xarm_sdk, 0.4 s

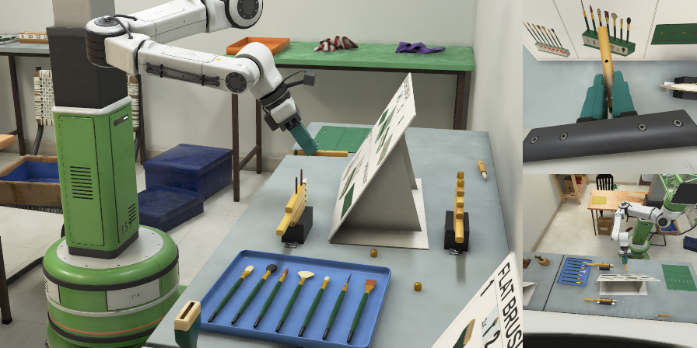R 581 -272 930, 54 15 -83, 26 -97 0, 13. Base. Camera 874 -1752 1373, -25 91 -32, 97 26 -1
arm.set_servo_cartesian([581.4, -271.7, 929.7, -180.0, -33.8, 15.2])
arm.set_gripper_position(116)
base.move(0.0, 0.0, 0.0)

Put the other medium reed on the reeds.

arm.set_servo_cartesian([589.1, -294.9, 940.1, -180.3, -33.5, -3.0])
arm.set_gripper_position(0)
base.move(0.0, 0.1, 0.0)
